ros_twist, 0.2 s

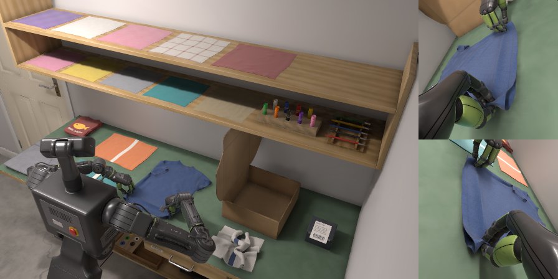R 409 -158 26, 3 6 -100, 50 86 7, 0, tips 15 43 122, 21 57 125, 4 57 125, -13 53 122, -28 55 109. L 413 125 31, 4 -9 -99, -49 86 -10, 0, tips 16 -42 122, 21 -56 124, 5 -57 124, -13 -54 122, -28 -55 109. Base. Camera -626 -908 1384, 72 37 -58, 46 -89 0

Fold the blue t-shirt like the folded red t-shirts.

right_twist: {linear: {x: -0.086, y: -0.001, z: 0.003}, angular: {x: 0.00, y: 0.00, z: 0.00}}
right_gripper: {position: 0.000}
right_thumb: {thumb_x: 0.000, thumb_y: 0.000, thumb_z: 0.000}
right_index: {index_x: 0.000, index_y: 0.000, index_z: 0.000}
right_middle: {middle_x: 0.000, middle_y: 0.000, middle_z: 0.000}
right_ring: {ring_x: 0.000, ring_y: 0.000, ring_z: 0.000}
right_little: {little_x: 0.000, little_y: 0.000, little_z: 0.000}
left_twist: {linear: {x: -0.087, y: 0.004, z: 0.001}, angular: {x: 0.00, y: 0.00, z: 0.00}}
left_gripper: {position: 0.000}
left_thumb: {thumb_x: 0.000, thumb_y: 0.000, thumb_z: 0.000}
left_index: {index_x: 0.000, index_y: 0.000, index_z: 0.000}
left_middle: {middle_x: 0.000, middle_y: 0.000, middle_z: 0.000}
left_ring: {ring_x: 0.000, ring_y: 0.000, ring_z: 0.000}
left_little: {little_x: 0.000, little_y: 0.000, little_z: 0.000}
cmd_vel: {linear: {x: 0.000, y: 0.000}, angular: {z: 0.00}}
